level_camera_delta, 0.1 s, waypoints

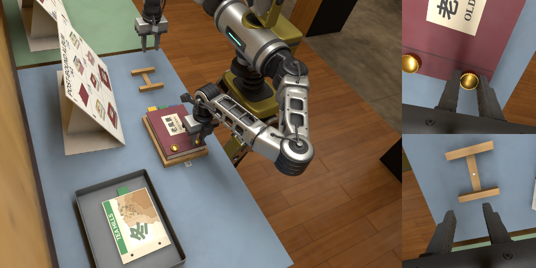R -73 764 1047, 0 100 0, -90 0 -44, 39. L 123 834 669, 0 100 0, 87 0 50, 24. Base. Camera 906, 12 76 64, 99 -16 0

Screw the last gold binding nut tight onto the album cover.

R499500500500499500499 L500500501500534500492 B500500500
